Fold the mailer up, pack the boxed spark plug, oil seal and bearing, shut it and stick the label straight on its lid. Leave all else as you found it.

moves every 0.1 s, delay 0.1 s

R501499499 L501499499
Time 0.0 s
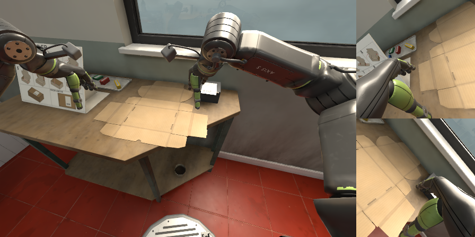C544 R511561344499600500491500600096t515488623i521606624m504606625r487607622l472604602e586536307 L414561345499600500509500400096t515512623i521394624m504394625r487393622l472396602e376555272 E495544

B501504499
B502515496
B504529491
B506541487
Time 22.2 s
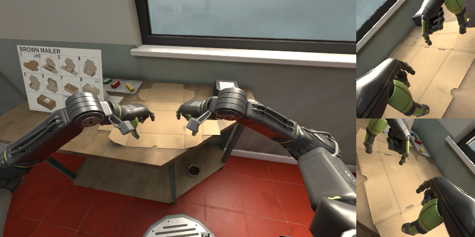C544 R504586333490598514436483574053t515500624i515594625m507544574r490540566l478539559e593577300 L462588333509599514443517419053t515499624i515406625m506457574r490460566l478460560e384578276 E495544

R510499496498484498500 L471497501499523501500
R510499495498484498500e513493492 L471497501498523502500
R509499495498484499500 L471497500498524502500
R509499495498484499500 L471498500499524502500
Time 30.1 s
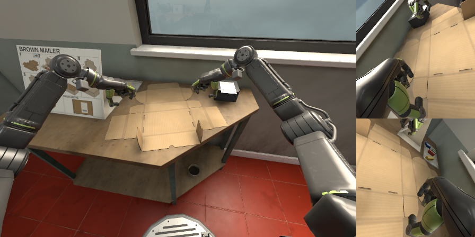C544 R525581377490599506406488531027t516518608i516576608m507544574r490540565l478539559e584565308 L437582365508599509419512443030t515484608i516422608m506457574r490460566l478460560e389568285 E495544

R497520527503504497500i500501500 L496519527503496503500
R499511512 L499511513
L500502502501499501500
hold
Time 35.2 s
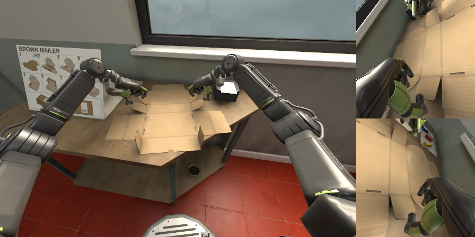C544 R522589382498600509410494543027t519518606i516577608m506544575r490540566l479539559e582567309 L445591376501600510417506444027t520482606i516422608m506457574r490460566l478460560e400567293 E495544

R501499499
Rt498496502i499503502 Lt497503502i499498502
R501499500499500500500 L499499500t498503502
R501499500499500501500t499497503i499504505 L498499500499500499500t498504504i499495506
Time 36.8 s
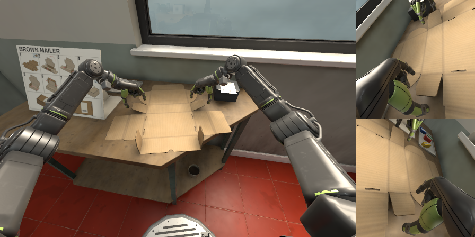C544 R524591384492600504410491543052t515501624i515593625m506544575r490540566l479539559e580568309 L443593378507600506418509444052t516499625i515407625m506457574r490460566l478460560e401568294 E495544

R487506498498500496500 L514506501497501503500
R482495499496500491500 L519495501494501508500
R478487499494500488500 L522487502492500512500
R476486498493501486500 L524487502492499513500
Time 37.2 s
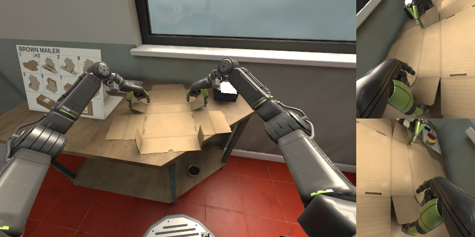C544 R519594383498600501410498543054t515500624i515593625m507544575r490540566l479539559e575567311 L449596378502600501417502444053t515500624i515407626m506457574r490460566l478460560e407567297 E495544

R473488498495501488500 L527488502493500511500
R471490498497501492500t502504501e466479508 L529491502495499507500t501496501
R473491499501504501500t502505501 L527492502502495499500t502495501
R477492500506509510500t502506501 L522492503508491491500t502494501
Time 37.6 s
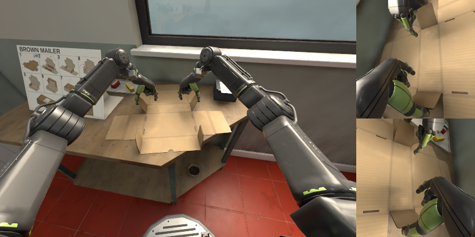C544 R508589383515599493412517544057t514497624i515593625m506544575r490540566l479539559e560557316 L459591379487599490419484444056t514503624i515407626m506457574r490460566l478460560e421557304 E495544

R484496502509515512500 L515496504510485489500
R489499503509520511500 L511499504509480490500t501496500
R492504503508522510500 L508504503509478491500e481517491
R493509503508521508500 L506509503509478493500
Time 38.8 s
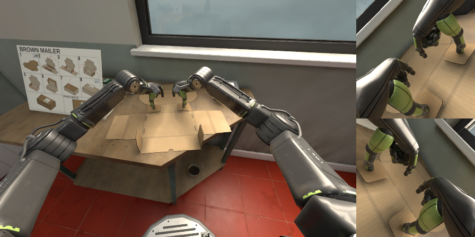C544 R496594386490598516445481581053t515501624i515593625m506544575r490540566l479539559e572571312 L470595384509598518457520412051t515499624i515407626m506457574r490460566l478460560e409572297 E495544

R500498500 L499498499
R504481500499497500500 L496481499499502500500t501501501
R509463500499494500500t501500500 L492463498499506501500
R516457496499489499500 L486458493499511501500t500501500
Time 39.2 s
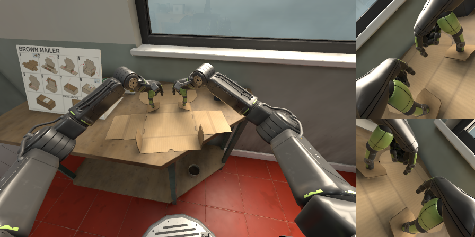C544 R498589386489598515442482580052t515502625i515593625m506544575r490540566l479539559e572569311 L469590384509598516455518412052t515499625i515407626m506457574r490460566l478460560e409571297 E495544

R522465491498484498500t500501499i500496498 L480465487498516501500t500497499i501504498
R528475487498480499500t500506496i500488486 L474475482498519501500t500493495i501511488
R534484483498478499500t499510488i501486483 L469483478498521502500t500489487i501512484
R542493478498479499500t500512483e528498489 L461493472498521502500t501488483i501510485
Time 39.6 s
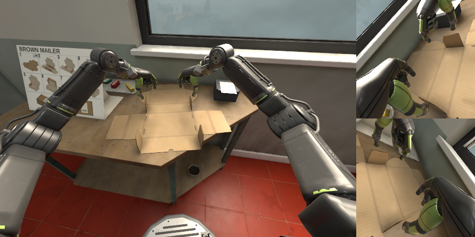C544 R508576381489599510424485563043t516506623i515583618m507544575r490540566l479539559e577562311 L460577378510599512435515426043t516494623i515416619m506457574r490460566l478460560e404564297 E495544

R549500474498481499500t501508486 L455500467499519501500t500494489i500503493
R553505472498483499500i500499498 L452506464499517500500t500496493i500502497
R553510470498484499500t499501500i500499499m500500499 L452510462499516500500t499497499i500502499m500500499l501500499
R550514468499486499500t500504500i501494498m500500497r500501498l500501498 L455514461499515501500t500498498i500500499m499500500l501500500e470507470
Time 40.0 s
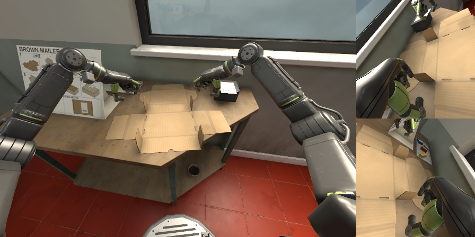C544 R529577371488599506409487540030t516516608i516577608m506544575r490540566l479539559e591564305 L440578364511599508417513446030t516485608i516423608m506457574r490460566l478460560e392566288 E495544

R546518467499488499500t500501499i500501500m499500500r499500500l500500501 L460518461498512502500m499500500
R538523471498491499500i500501500m500500501r499500500l500500501 L468523466498509501500i500499500m500500501
R528526477498494499500r500500501 L476526473499506501500m501500500
R515518487499496499500 L487518485499503501500
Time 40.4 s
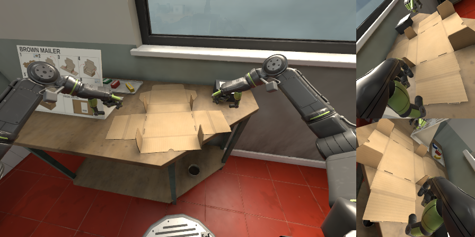C544 R547585358489599503404489525028t516517607i516577607m506544574r490540566l479539560e605568293 L425587349510599505409511460029t516483607i516422608m506457574r490460566l479461560e380569275 E495544

L496507495
L499501499
hold
hold
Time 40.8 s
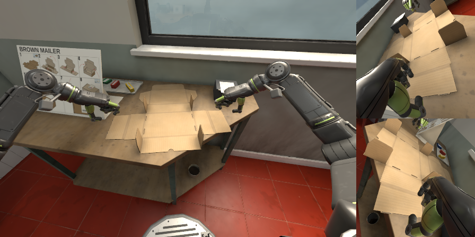C544 R550588356490599503403489523029t516517607i516577607m506544574r490540566l479539560e608570289 L422590346510599504408511462029t516483607i516422608m507457574r490460566l479461560e377571271 E495544

hold
hold
R500499499 L500498498
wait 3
R499515499 L501515500
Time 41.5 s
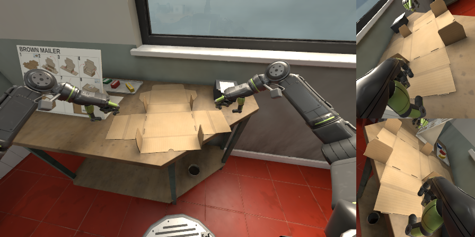C544 R550588356490599502403489523029t516517607i516577607m506544574r490540566l479539560e608570290 L422590346510599504408510462029t516483607i516422608m507457574r490460566l479461560e377571271 E495544

R498529498 L502529500
R498531498e503509493 L502531500
R498523499 L502523500
R496514498 L504514499
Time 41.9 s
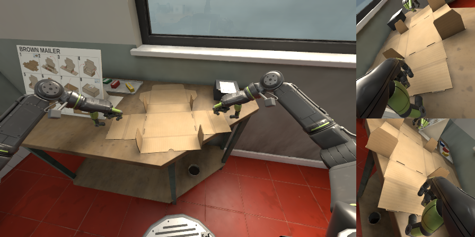C544 R549598356490599502403489523029t516517607i516577607m506544574r490540566l479539560e608573288 L423599346510599504408510462029t516483607i516422608m507457574r490460566l479461560e378575269 E495544

R492507498 L507507499
R490502499 L510503500
R489501499 L511501500
R493501499 L508501500
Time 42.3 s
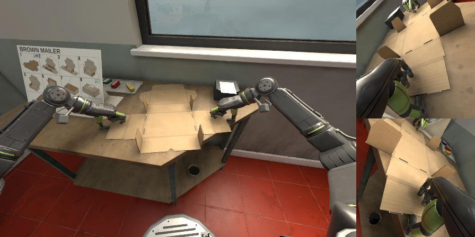C544 R546602356490599503403489523029t516517607i516577607m506544574r490540566l479539560e608575288 L425603347509599504408510462029t516483607i516422608m507457574r490460566l479461560e378577269 E495544

R495502499 L506502500500501499500
L505502500
Lt502497499
R495501499500500499500 L505501500499500500500
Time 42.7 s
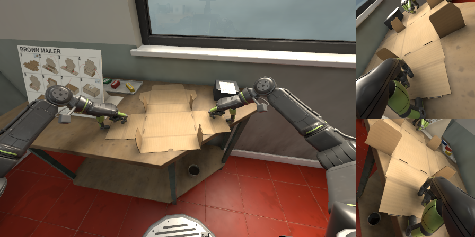C544 R545602356490599503403490523031t515515607i516577607m506544574r490540566l479539560e607575289 L426603347509600505408510462031t515486607i516422608m507457574r490460566l479461560e379577270 E495544

R495497499498500493500t501503499 L506498500497500506500
R494492499497500488500 L507493500495500511500t503496498
R494486500497500491500t502504498 L508486500496500509500
R493482498499500496500 L508482499498500504500
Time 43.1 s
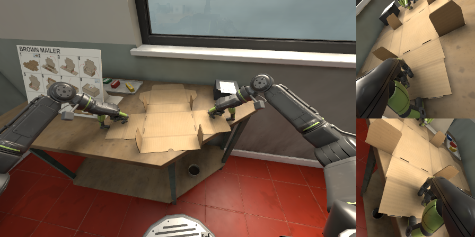C544 R545601356500600500403500523031t515514608i516577607m506544574r490540566l479539560e605573291 L427603347500600500408500462031t515486608i516422608m507457574r490460566l479460560e380575273 E495544

R490480497500500500500t503505497 L510480499500500499500t502495497
R487480497501500503500 L512480499501500497500
R484481498 L516481500t502495497
R480484498500500500500t503505497 L520484501500500501500
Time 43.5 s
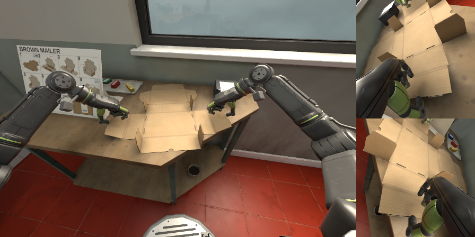C544 R543593356503600500403503523031t515515608i516577607m506544574r490540566l479539560e603570294 L429595347498600499408498462029t516484607i516422608m507457574r490460566l479461560e381572276 E495544

R477489498498501496500 L523488501498500504500
R475493497498501493500 L525493501497500506500
R475497497498500491500 L525497501496500508500t501499499e514488518
R477500497497500490500t501500499 L523500501496500509500t501501500e516488519
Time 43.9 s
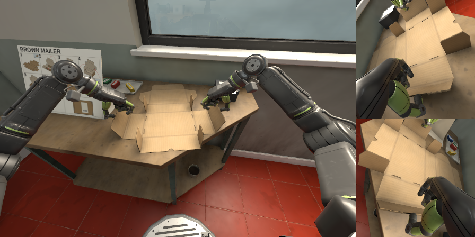C544 R535587355508600499403508524026t517520605i516577607m506544574r490540566l479539560e598566300 L436588348493600497408492462026t517480605i516422608m507457574r490460566l479460560e386568283 E495544

R486501498t501498500 L515502500498500506500
R495501499500500498500 L506502499t500503500
Rt500497500 L501502498500500501500t500503501
Rt499497500 Lt500504501
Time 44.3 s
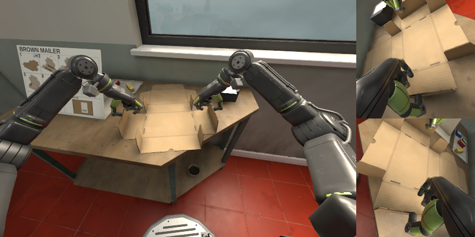C544 R530587354517599496404517523026t518520605i516577607m506544574r490540566l479539560e592564304 L442588348484599494409483462026t517480605i516422608m507457574r490460566l479460560e390565287 E495544

Rt499496500
R506502499500500504500 L494502498501500495500t500503500
R519502500502500513500t500497500 L481500498505500487500
R529501500504500519500t500498500 L471498497508500482500
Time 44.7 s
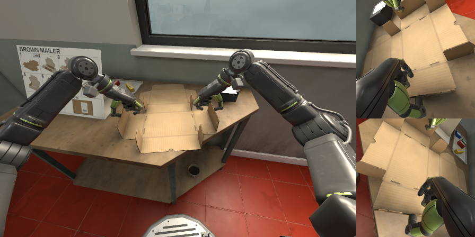C544 R530586354515599497404515523029t517517606i516577607m506544574r490540566l479539560e593565303 L442588347486599494408485463029t517484607i516422608m507457574r490460566l479460560e389566286 E495544

R531499501505500519500t500498500 L470495496508500482500
R519490500504501515500 L482488497506499486500t499501500
R494480497502501509500t499500500e505495497 L506479498503499492500t499500500
R473473495e491491511 L527473499501500497500
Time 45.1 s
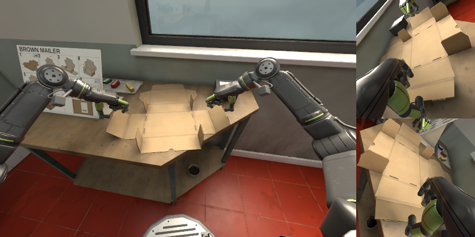C544 R540585355489599503403489524030t516516607i516577607m506544574r490540566l479539560e604570293 L432586347510599505408511462030t517484607i516422608m507457574r490460566l479460560e380571275 E495544

R463470494t500501500e482489519 L537471499t500499500
R469476495 L532476499
R484487497 L517487499
R496496498
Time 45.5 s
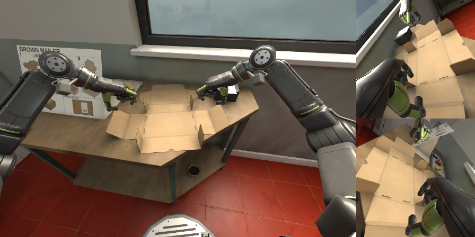C544 R527574353487599503404486524030t516516607i516577607m506544574r490540566l479539560e599566299 L445576347513599505408514462029t516484607i516422608m507457574r490460566l479460560e385568281 E495544

hold
hold
Ri500501502
Rt501496507i500506510m499500510r500499503
Rt502487514i501516516m498512532r499500521l502496510
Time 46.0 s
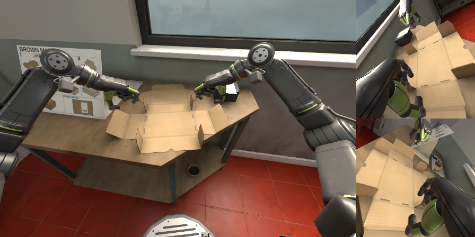C544 R526573353487599503404486524029t516516607i516577608m506544574r490540566l479539560e599565299 L446575347513599505408514462029t516484607i516422608m507457574r490460566l479461560e385567282 E495544

Rt500478516i502521515m498533546r497523549l499507535
Rt497476509i504520507m498554539r496556552l495538548
Rt498484503i504511501m499548520r498560534l490564533
Ri503505499m500532504r500542509l493554511
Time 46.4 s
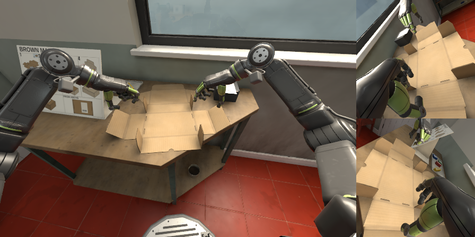C544 R526573353487599503404486524076t517496624i518601625m504572621r488559614l478544595e599566299 L446575347513599505408514462029t516484607i516422608m507457574r490460566l479460560e385567282 E495544

Rt500497500m500515500r501521498l497532494
Rr500510498l501512494
Rl501507496
R496498500500498499500t500515501i500485501m500488500r500489500l501490504 L505499495500497500500
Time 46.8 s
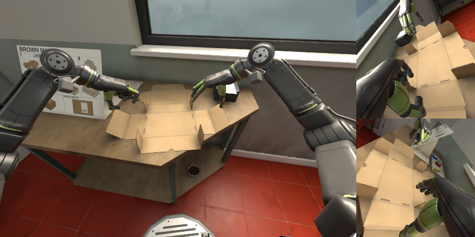C544 R526573353487599503404486524096t515488623i521605624m504605625r487605622l471601604e599566299 L446575347513599505408514462029t516484607i516422608m507457574r490460566l479461560e385567282 E495544

R488498502500495498500t500518502i500484502m500488500r500488500 L514500487500492500500
R481498504500493497500t500516501i500486501m500489500r500488500l500489505 L521501481500487500500
R478498504500493496500t500513500i500489500m500488500r500489500l500487501 L524502479500485500500
R478498504500493496500t500512500i500490500m500488500r500488500 L525502479500485500500
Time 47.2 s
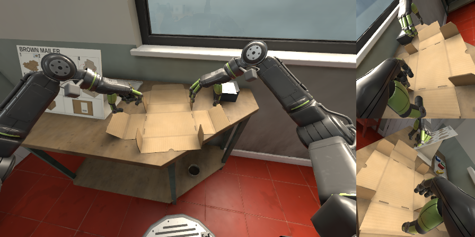C544 R521573354489599502402489518074t515504625i521590626m504594625r487594622l473589609e594564303 L451575342512599507413514452029t516484607i516422608m507457574r490460566l479460560e383568279 E495544

R478498504500493496500t500514500i500490500m500488500r500488500l500491499 L526501478500486500500
R479499504500493497500t500511500i500489500m500488500r500488500l499491499 L525501478500486500500
R479499504500493497500t500509500i500488500m500488500r500488500l500495500 L524501479500485500500
R479500504500493497500t500502500i500494500m500489500r500493500l500495500 L524502480500486500500
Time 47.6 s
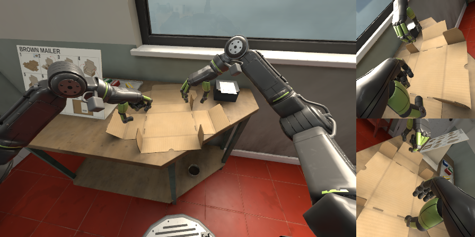C544 R512573356494600501400494507046t515518625i521578626m504580626r487580622l473577609e583562309 L462576333510599510426514435029t516484607i516422608m507457574r490460566l479460560e383568279 E495544

R479501503500494497500t500502500i500495500m500494500r500494500 L522504482499487500500
R479504503500496497500i500497499m500499499 L519506484499488500500
R479506502500497498500t500509498i500493498m500499499 L516507485500490500500
R480508501t500502500i500498500m500499500 L514508487500492500500
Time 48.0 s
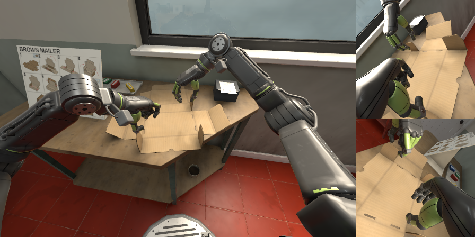C544 R503574358499600500400499498033t515522625i521570626m504570625r487571622l473572609e573559313 L472578326508599511440514421029t516484607i516422608m507457574r490460566l479461560e387568284 E495544

R480511501501499500500t500507499i500497500m500496500 L512510490499493500500
R480513501t500497501i500503501m500500501 L510511491499494501500
R481513501 L509511491499494501500
R480513500 L509512491499494501500
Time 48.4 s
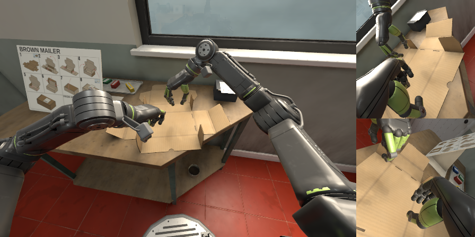C544 R494579359500600500400500496025t515528624i521566625m504568625r487570622l473572609e566561315 L477583321507599511450513415029t516484607i516422608m507457574r490460566l479460560e392570287 E495544

R481513500 L510512491499495500500
R480513500e486502502 L509512492500495500500
R480513500 L509512492500494501500
R481513500 L509511491499494501500
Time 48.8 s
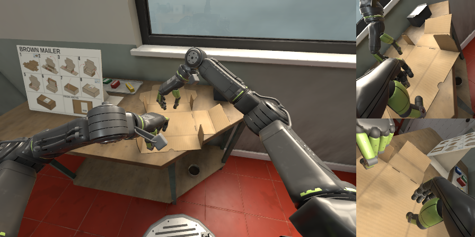C544 R485585360500600500400500496030t515524625i521569625m504570626r487570622l473572609e560562316 L481588318506599511457512411029t516484607i516422608m507457574r490460566l479460560e396573290 E495544

R481514500 L509511491499494501500
R484511500 L508509493500496500500
L504504496500498500500
hold
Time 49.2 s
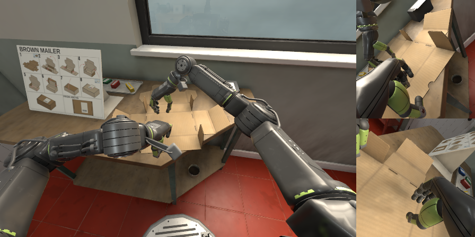C544 R477591360500600500400500496030t515524625i521569625m504570626r487570622l473572609e554564316 L484593315504599510464511407029t516484607i516422608m507457574r490460566l479460560e402576292 E495544

L501499499
hold
R500499500
R500500500 L500500500
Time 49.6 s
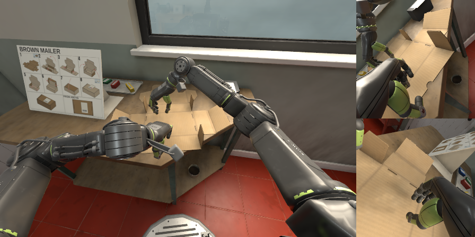C544 R477591360500600500400500496030t515524625i521569625m504570626r487570622l473572609e553564316 L484594315504599510465511407029t516484607i516422608m507457574r490460566l479460560e403576293 E495544

R500507499 L501510501
R500515499 L501521501
R501517500500499500500 L501523501
R500514500 L501519502e496508494
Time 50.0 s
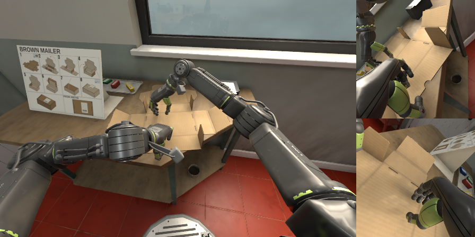C544 R476595360500600500400500496030t515524625i521569625m504570626r487570622l473572609e553566316 L485599315504599510465511407029t516484607i516422608m507457574r490460566l479461560e402579291 E495544

R500508499 L500511505
R501507499m500501500 L499504508
Rt500501500i501502500 L499503511
L499503512
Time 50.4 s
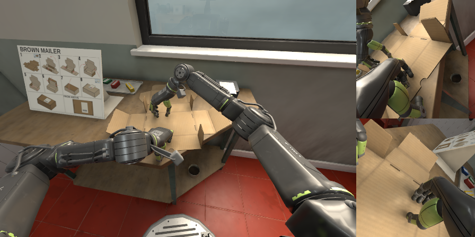C543 R476597361499600501400499496030t515524624i520568625m504569625r487570622l473572609e553568316 L485603318504599510465511407029t516484607i516422608m507457574r490460566l479461560e401581290 E495544

Ri501503501 L499502508
Lt499500500
L499503503
Ri501503501
Ri501504501 Lt498498499
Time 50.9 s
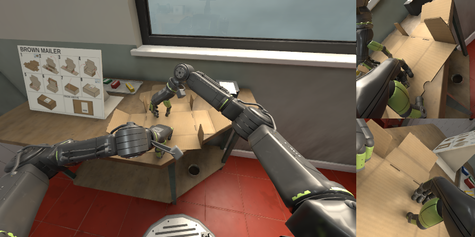C543 R476597361499600501400499496030t515524625i521568625m504569625r487570622l473572609e553568316 L484603320504599510465510407030t517485607i516422608m507457574r490460566l479461560e400580290 E495544

L500500504495500502500t497498499
L500495505489500504500
Ri500505501 L500490506490500504500
L499487506494500503500t496497499
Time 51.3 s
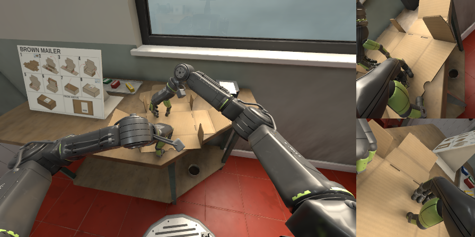C544 R476597361499600501400499496030t515524624i521568625m504569625r487570622l473572609e553568316 L484602321500600499465499406030t517485608i516423608m507457574r490460566l479461560e402579292 E495544

L499487507497500501500t496497498
L500487506t500500499
L499486507t502501500
L499485509
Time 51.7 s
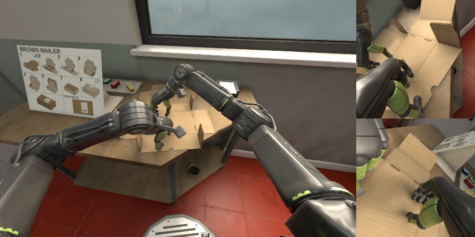C544 R476597361499600500400499496030t515524624i521568625m504569625r487570622l473572609e553568316 L484597323499600495465495407027t514482606i516423608m507457574r490460566l479461560e404575295 E495544

L499485512
Ri500505501 L499485516501500500500
L498486518504500499500
Ri500506500 L498488519507500497500
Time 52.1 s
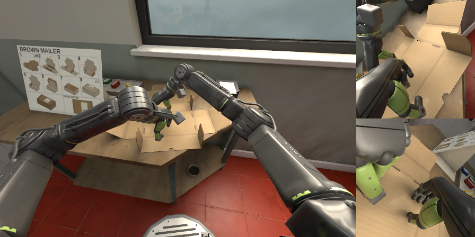C544 R476597361499600500400499496030t515524624i521569625m504569625r487570622l473572609e553568316 L483591329499600496465496406028t516483607i516423608m507457574r490460566l479461560e405571296 E495544

L498491519508500497500
Rt501500500 L498493517508500497500
Ri500504501 L499496511506500498500
Ri500503501
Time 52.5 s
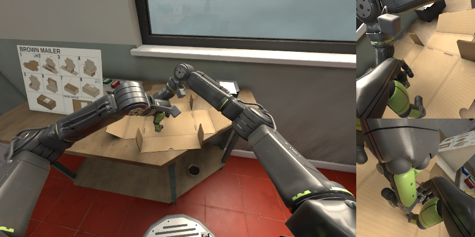C544 R476597361499600500400499496031t515525624i521571625m504570625r487570622l473572609e553568316 L483588338503600507465508407028t516483607i516423608m507457574r490460566l479461560e404570296 E495544

Rt501503499i500502500
Rt501508499i500498500m500498500
Rt501510498i500497499 L500499497
Rt501512497i500495499m500497499 L501500483501499499500
